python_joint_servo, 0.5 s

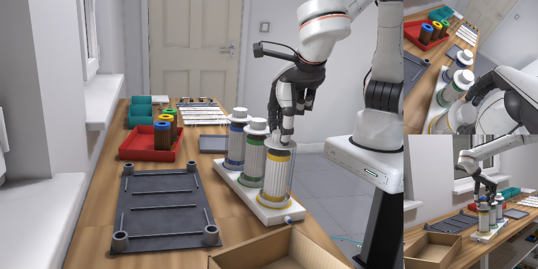R joints -26 21 90 -65 121 100, 533 116 224, 0 0 -100, -39 -92 0, 57, tips 21 27 176, 34 105 178, 9 106 178, -14 58 90, -31 55 81. Torso joints 468. Base. Camera 1004 760 484, -35 -87 -33, -93 37 3
arm.servo_j([-0.453, 0.364, 1.567, -1.138, 2.117, 1.740])
arm.gripper.move(0.057)
arm.move_thumb(0.021, 0.027, 0.176)
arm.move_index(0.034, 0.105, 0.178)
arm.move_middle(0.009, 0.106, 0.178)
arm.move_ring(-0.014, 0.058, 0.090)
arm.move_little(-0.031, 0.055, 0.081)
torso.move(0.468)
base.move(0.000, 0.000, 0.000)

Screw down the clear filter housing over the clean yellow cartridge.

arm.servo_j([-0.505, 0.006, 2.019, -1.093, 1.329, 1.378])
arm.move_thumb(0.022, 0.027, 0.176)
arm.move_ring(-0.014, 0.057, 0.094)
arm.move_little(-0.030, 0.055, 0.085)
